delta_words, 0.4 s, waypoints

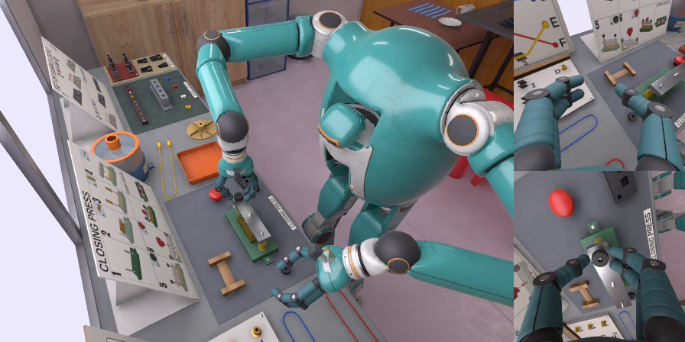R -60 708 606, 0 100 0, 99 0 15, 28, tips 0 -23 145, 12 22 147, -12 22 147. L 43 647 325, -81 58 9, 10 -1 99, 44, tips 0 31 145, 12 -30 146, -12 -30 147. Base. Camera 809, -1 71 70, 100 1 0

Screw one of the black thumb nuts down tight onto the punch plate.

R near 1 ccw 49 open 1t500500500i500499500m500499500 L right 0 open 1t500500500i500500500m500500500
